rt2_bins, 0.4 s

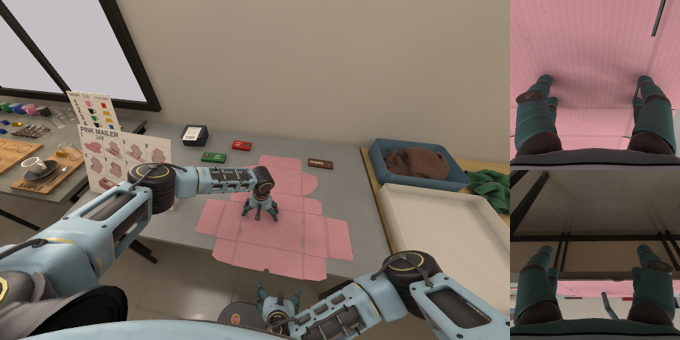R 215 -41 792, 53 0 -85, 0 100 0, 112, tips 19 -66 131, 19 66 131, -19 66 131, -19 -66 131. L 479 59 814, 0 0 -100, -1 100 0, 112, tips 19 68 131, 19 -66 131, -19 -66 131, -19 68 131. Base. Camera 124 15 1484, 65 12 -75, 19 -98 0

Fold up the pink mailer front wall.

0 133 128 116 128 128 128 0 128 128 128 128 128 128 128 128 128 128 128 128 128 128 128 128 128 128 20 128 127 129 128 128 128 128 128 128 128 127 129 128 128 128
